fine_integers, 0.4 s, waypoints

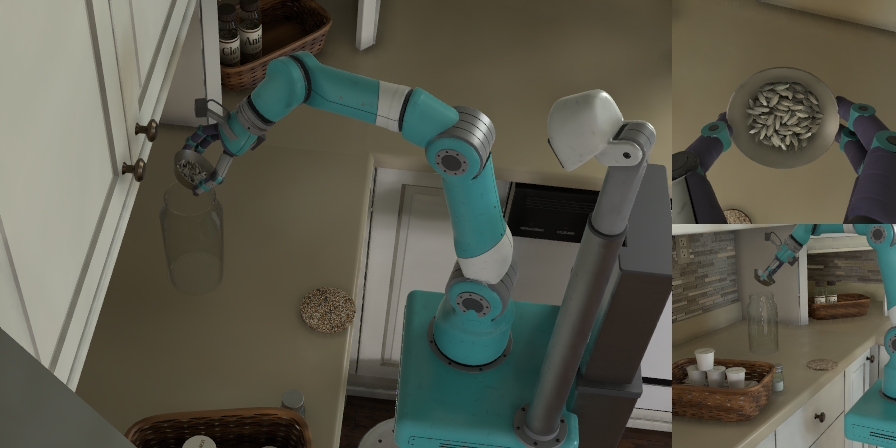R 534 -36 255, 66 22 -72, 32 -95 0, 65, tips 0 -42 122, 10 40 123, -10 36 123. Camera 231 1168 1533, 4 -66 -75, -99 -11 4
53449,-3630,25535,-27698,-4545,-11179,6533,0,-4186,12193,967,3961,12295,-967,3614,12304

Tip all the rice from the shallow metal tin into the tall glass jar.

55804,-2088,24488,-27183,-4873,-11766,5059,0,-3253,12154,967,3210,12323,-967,2737,12223
